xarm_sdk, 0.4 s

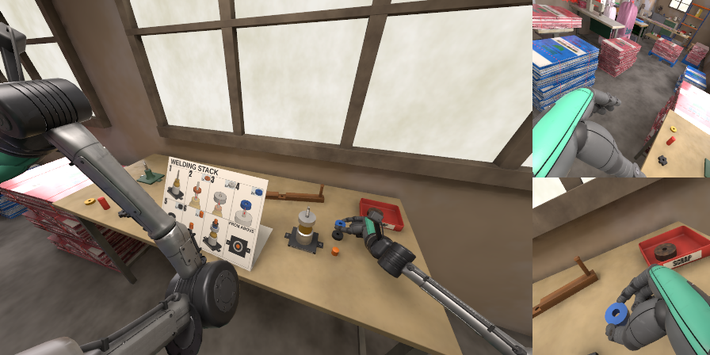R 608 -183 76, 54 65 -54, 77 -64 -1, 20, tips 15 20 125, 15 66 126, 7 44 69, -10 40 61, -21 40 56. L 345 475 425, 60 52 -60, 66 -76 0, 96, tips 15 12 123, 21 -106 124, 4 -106 125, -13 -107 122, -28 -104 102. Base. Camera 125 14 567, 83 14 -54, 15 -99 -1
right.set_servo_cartesian([607.6, -183.0, 75.8, -179.4, -57.3, 49.7])
right.set_gripper_position(173)
right.move_thumb(14.7, 20.3, 124.6)
right.move_index(14.7, 65.9, 125.8)
right.move_middle(6.6, 43.8, 68.8)
right.move_ring(-10.1, 40.4, 61.2)
right.move_little(-20.9, 39.8, 55.5)
left.set_servo_cartesian([345.0, 475.4, 425.0, 180.0, -53.1, 41.0])
left.set_gripper_position(850)
left.move_thumb(15.0, 12.0, 123.1)
left.move_index(21.1, -105.7, 124.2)
left.move_middle(4.0, -106.2, 125.3)
left.move_ring(-12.6, -106.9, 121.5)
left.move_little(-28.1, -104.4, 102.2)
base.move(0.0, 0.0, 0.0)

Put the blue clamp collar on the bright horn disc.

right.set_servo_cartesian([585.1, -149.0, 165.2, -179.4, -57.3, 53.4])
right.set_gripper_position(41)
right.move_thumb(15.8, 35.8, 121.7)
right.move_index(16.6, 50.9, 121.7)
right.move_middle(6.6, 43.8, 65.4)
right.move_ring(-10.0, 41.4, 57.1)
right.move_little(-21.2, 40.2, 52.7)
left.set_servo_cartesian([345.0, 475.6, 424.8, 179.9, -53.1, 41.0])
base.move(-0.1, 0.1, 0.0)
